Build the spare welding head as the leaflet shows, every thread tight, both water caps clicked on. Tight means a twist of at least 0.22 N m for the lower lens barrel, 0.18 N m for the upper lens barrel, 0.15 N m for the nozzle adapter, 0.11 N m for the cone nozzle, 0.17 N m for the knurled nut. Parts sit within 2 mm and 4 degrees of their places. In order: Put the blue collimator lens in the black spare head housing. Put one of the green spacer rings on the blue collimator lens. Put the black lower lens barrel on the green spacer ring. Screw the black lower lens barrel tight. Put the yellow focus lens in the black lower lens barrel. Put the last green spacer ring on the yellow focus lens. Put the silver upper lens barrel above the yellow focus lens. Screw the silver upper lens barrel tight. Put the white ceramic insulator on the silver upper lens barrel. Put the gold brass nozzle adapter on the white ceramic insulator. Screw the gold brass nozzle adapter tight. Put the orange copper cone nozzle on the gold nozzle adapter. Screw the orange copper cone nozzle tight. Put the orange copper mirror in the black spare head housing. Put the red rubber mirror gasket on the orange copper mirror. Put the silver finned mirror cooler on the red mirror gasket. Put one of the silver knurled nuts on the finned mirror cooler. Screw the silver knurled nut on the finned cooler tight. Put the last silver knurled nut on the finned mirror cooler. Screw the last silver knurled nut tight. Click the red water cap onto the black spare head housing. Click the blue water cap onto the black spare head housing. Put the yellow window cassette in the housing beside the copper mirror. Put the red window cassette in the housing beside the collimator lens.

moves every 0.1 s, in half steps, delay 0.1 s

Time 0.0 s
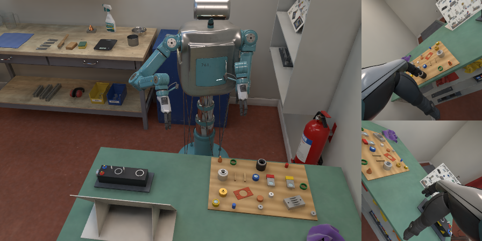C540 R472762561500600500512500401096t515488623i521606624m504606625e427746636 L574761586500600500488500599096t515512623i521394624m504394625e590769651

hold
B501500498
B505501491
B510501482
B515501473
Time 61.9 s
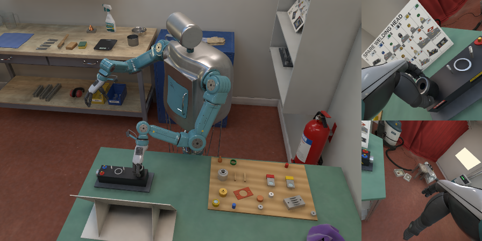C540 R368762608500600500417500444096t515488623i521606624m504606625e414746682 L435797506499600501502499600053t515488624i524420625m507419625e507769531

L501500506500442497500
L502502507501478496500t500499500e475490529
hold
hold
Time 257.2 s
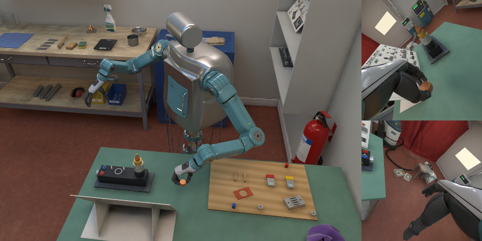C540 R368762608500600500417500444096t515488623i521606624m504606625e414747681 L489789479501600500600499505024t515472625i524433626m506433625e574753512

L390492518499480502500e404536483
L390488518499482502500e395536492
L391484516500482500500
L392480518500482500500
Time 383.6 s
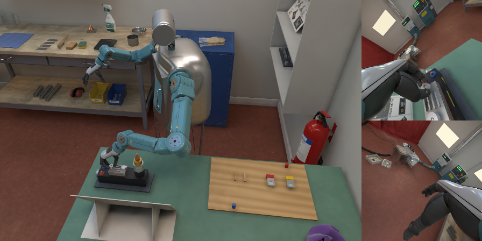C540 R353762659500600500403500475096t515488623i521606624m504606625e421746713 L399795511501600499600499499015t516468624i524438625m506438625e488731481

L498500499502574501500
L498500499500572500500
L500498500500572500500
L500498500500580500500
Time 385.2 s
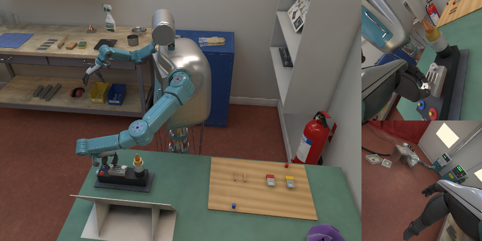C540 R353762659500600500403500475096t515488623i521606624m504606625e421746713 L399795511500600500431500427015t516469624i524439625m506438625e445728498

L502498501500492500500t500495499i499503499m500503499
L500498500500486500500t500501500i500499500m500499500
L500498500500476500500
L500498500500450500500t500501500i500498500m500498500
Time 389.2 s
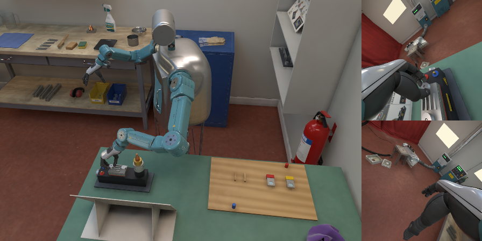C540 R353762659500600500403500475096t515488623i521606624m504606625e421746713 L399795511501600500598499518015t516467624i524438625m506437625e485728481

L497500500502570501500m500506498
L497500500502568501500
L497500500500568500500
L497500500500568500500
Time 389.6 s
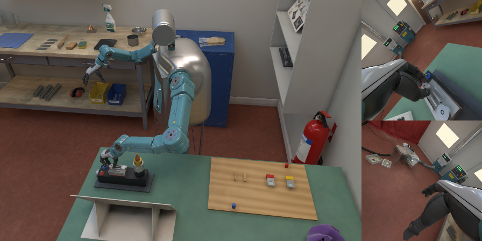C540 R353762659500600500403500475096t515488623i521606624m504606625e421746713 L399795511501600500593499463015t516467624i524438625m506437625e484721479

L497500500500574500500
L499500502500586500500
L499498502500596500500
L499498502501602498500
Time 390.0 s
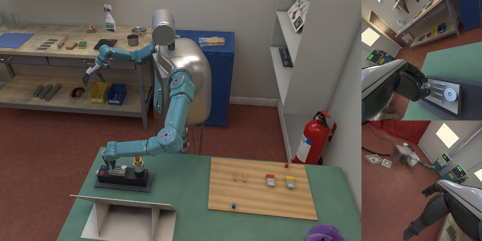C540 R353762659500600500403500475096t515488623i521606624m504606625e421746713 L399795511500600499560499420015t516467624i524438625m506437625e477724480

L499500502501606498500
L499500504500608500500e400508547
L499498504498608499500
L500498503498608499500e409492556
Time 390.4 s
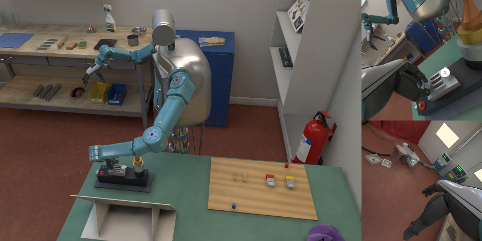C540 R353762659500600500403500475096t515488623i521606624m504606625e421746713 L399795511499600500488500401015t516468624i524438625m506438625e460728488

L500498503500596497500
L500498503498556496500
L502498501497520498500
L503498502
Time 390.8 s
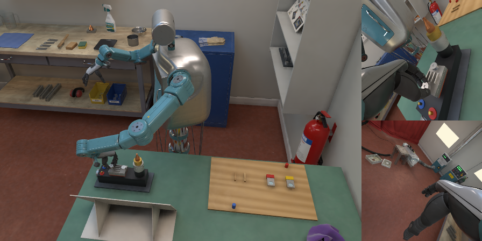C540 R353762659500600500403500475096t515488623i521606624m504606625e421746713 L398795511500600501432501426015t516468624i524438625m506438625e445727498

hold
hold
L502498501500496500500t500491497i499505498m500503498
L502498501500492500500t500498500i500501500m500501500
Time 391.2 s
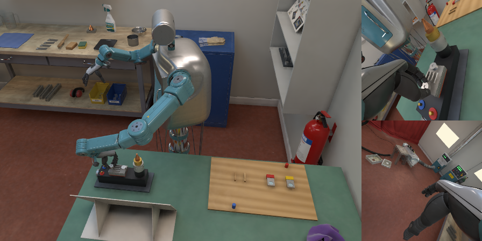C540 R353762659500600500403500475096t515488623i521606624m504606625e421746713 L398795511500600500431500427015t516468625i524438625m506438625e445726498

L502498501498486499500t500501500i500499500m500499500
L502496501498476499500t500501500i500498500m500498500
L502498501500450500500t500501500i500498500m500498500
L500500500500422500500t500501500i500497500m500497500e559500457
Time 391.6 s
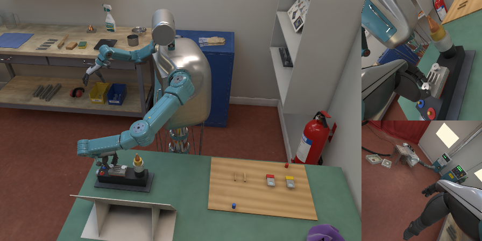C540 R353762659500600500403500475096t515488623i521606624m504606625e421746713 L398794511500600499443499418020t516471625i524436625m506436625e447727496

L501500498500402500500t500504499i500496500m500496500
L503500500500396500500t500504499m500497500
L503500500502394501500e595484452
L501500498502394501500t500501500
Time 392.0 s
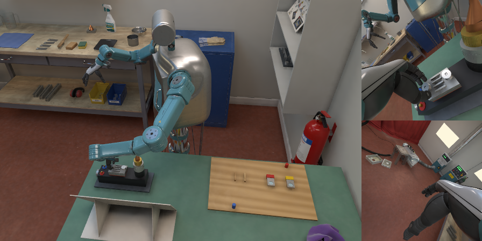C540 R353762659500600500403500475096t515488623i521606624m504606625e421746713 L399794511500600499510499400027t515474624i524432625m506433625e462727486

L501500498502400501500
L500502500502410501500t500499500
L500500500502418501500
L502500501502426501500
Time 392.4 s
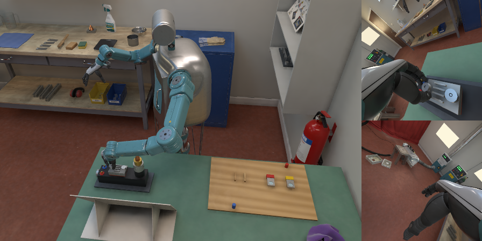C540 R353762659500600500403500475096t515488623i521606624m504606625e421746713 L399794511501600499572499431028t515475624i524432625m506432625e478722480

L502500501502432501500
L500500503500434500500
L499500502500432500500
L497498500499428502500
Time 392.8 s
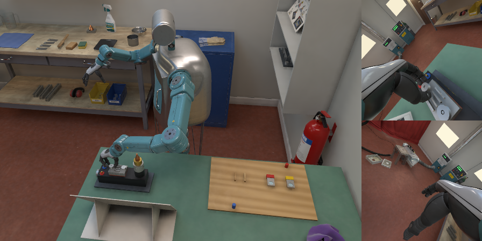C540 R353762659500600500403500475096t515488623i521606624m504606625e421746713 L399794511501600500597499474027t515474624i524432625m506432625e484720478

L498500499499422502500
L498500499499410502500
L498500499499398502500
L498498499499392502500
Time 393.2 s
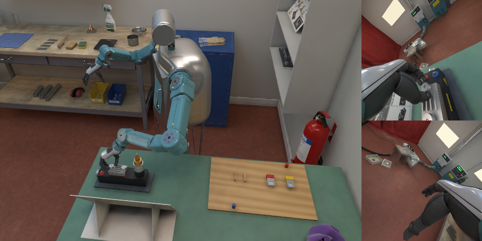C540 R353762659500600500403500475096t515488623i521606624m504606625e421746713 L399794511500600500594500534027t515474624i524432625m506432625e483726480

L498498499500392500500
L500500500498394499500e425554551
L502502501498410499500
L500502503498450499500
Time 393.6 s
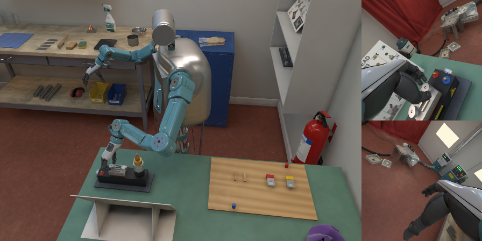C540 R353762659500600500403500475096t515488623i521606624m504606625e421746713 L399794511499600500544500590027t515474624i524432625m506432625e470738489

L500502500500484497500
L501502498
hold
hold
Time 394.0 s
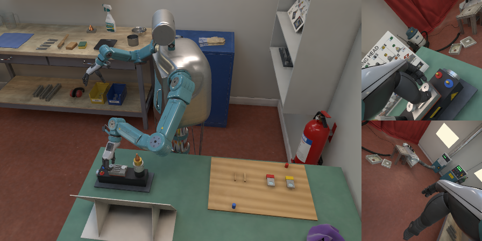C540 R353762659500600500403500475096t515488623i521606624m504606625e421746713 L399794511500600500531500595027t515474624i524432625m506432625e466741492

hold
L500500500500502500500t500496500i499505500m500504500
L500500500500506500500
L500500500500514500500t500496500i500505500m500504500
L500500500500524500500t500496500i500505500m500504500
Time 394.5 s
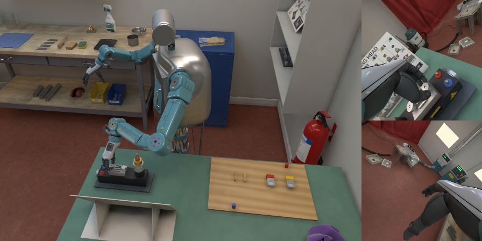C540 R353762659500600500403500475096t515488623i521606624m504606625e421746713 L399794511500600500534500594021t515472624i524436625m506436625e466741492

L500500500500552500500t500501500i500505500m500504500
L500500500500580500500i500501500m500504500
L501502498500596500500t500495499i499503499m500501500
L502500501502604501500t500489497i499505498m500502498e560438458
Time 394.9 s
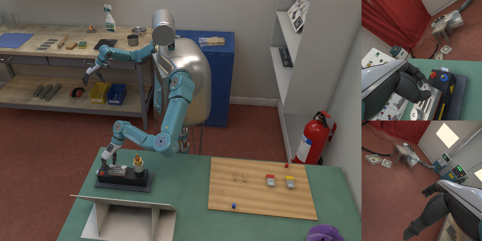C540 R353762659500600500403500475096t515488623i521606624m504606625e421746713 L399795511501600499571500570019t515472624i524438626m506439625e473736487

L500500503503604500500t501485496i499508497m500504497
L500500503503600500500m500505497
L499498502502588501500i499509498m500507498e518454484
L500498500502576501500i498508498
